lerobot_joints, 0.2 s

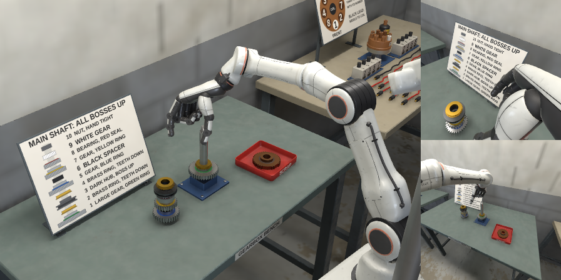R joints 4 28 73 23 70 -56, 739 135 252, -18 38 -91, 90 43 0, 62, tips 21 9 177, 21 123 178, 9 61 105, -14 57 93, -30 55 84. Torso joints 523. Base. Camera -439 1083 1202, 63 -56 -54, -66 -75 1
{"j1.pos": 3.5, "j2.pos": 28.5, "j3.pos": 73.1, "j4.pos": 23.0, "j5.pos": 70.4, "j6.pos": -55.7, "grip.pos": 45, "thumb_x.pos": 20.8, "thumb_y.pos": 9.1, "thumb_z.pos": 176.7, "index_x.pos": 21.1, "index_y.pos": 122.7, "index_z.pos": 177.9, "middle_x.pos": 9.1, "middle_y.pos": 61.3, "middle_z.pos": 105.2, "ring_x.pos": -13.9, "ring_y.pos": 57.1, "ring_z.pos": 93.5, "little_x.pos": -30.1, "little_y.pos": 55.2, "little_z.pos": 84.4, "t1.pos": 523.4, "forward.pos": 0.0, "left.pos": 0.0, "turn_left.pos": 0.0}

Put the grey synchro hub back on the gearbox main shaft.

{"j1.pos": -0.7, "j2.pos": 27.5, "j3.pos": 77.1, "j4.pos": 25.9, "j5.pos": 66.1, "j6.pos": -55.6, "grip.pos": 45, "thumb_x.pos": 20.9, "thumb_y.pos": 8.9, "thumb_z.pos": 176.7, "index_x.pos": 21.1, "index_y.pos": 122.9, "index_z.pos": 177.9, "middle_x.pos": 9.1, "middle_y.pos": 61.3, "middle_z.pos": 105.4, "ring_x.pos": -14.0, "ring_y.pos": 57.2, "ring_z.pos": 93.6, "little_x.pos": -29.7, "little_y.pos": 55.1, "little_z.pos": 84.4, "t1.pos": 523.3, "forward.pos": 0.1, "left.pos": 0.0, "turn_left.pos": 0.0}
